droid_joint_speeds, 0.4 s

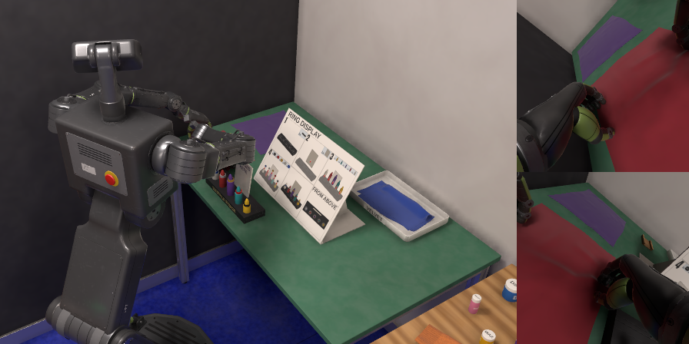R joints 67 1 -99 61 -148 72 -75, 578 19 16, 6 6 -100, 91 -42 3, 20, tips 16 30 124, 21 64 125, 4 65 126, -12 64 121, -28 66 110. L joints 73 26 -103 46 98 -27 -13, 668 208 25, 3 4 -100, -88 48 -1, 49, tips 15 -14 124, 21 -80 125, 4 -77 125, -12 -78 121, -27 -80 109. Torso joints 479. Base. Camera -965 -1038 1347, 69 41 -59, 51 -86 1

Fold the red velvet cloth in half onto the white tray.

[0.00, 0.00, 0.00, 0.00, 0.00, 0.00, 0.00, 0.88, 0.003, 0.016, 0.000, 0.000, -0.011, 0.000, 0.000, -0.014, 0.000, -0.003, -0.010, 0.003, 0.000, -0.015, 0.000, 0.01, 0.01, 0.00, 0.02, -0.01, 0.00, 0.02, 0.51, 0.000, -0.004, 0.000, 0.000, 0.003, 0.000, 0.000, 0.000, 0.000, 0.000, 0.000, 0.000, 0.000, 0.000, 0.000, 0.000, 0.000, 0.000, 0.000]
